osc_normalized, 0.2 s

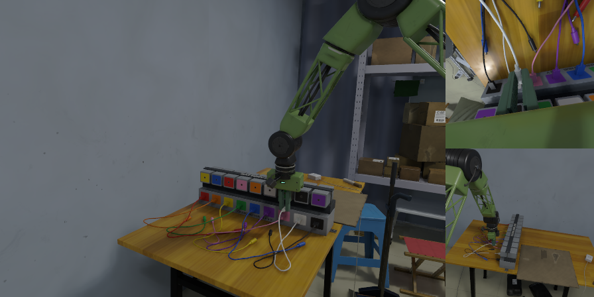R 784 -160 88, 0 -10 -99, 100 5 -1, 10. Base. Camera 457 751 472, 53 -83 -18, -84 -54 1

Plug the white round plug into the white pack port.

[0.258, -0.055, 0.096, 0.007, 0.000, -0.029, 1.00, 0.000, 0.000, 0.000]
